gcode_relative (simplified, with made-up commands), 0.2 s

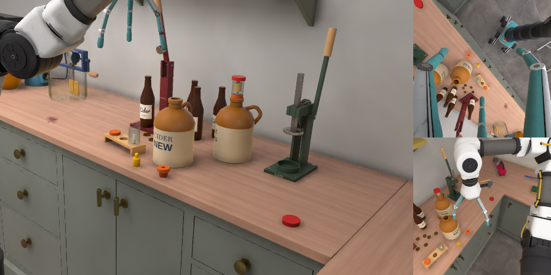R 326 -302 428, 0 0 -100, 0 100 0, 175, tips 0 -96 200, 83 48 200, -83 48 200. Camera -820 -858 598, 91 26 -33, 29 -95 7

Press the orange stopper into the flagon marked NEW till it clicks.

G91 G1 X0.4 Y0.5 Z0.0 A0.0 B0.0 C0.1 S174.9
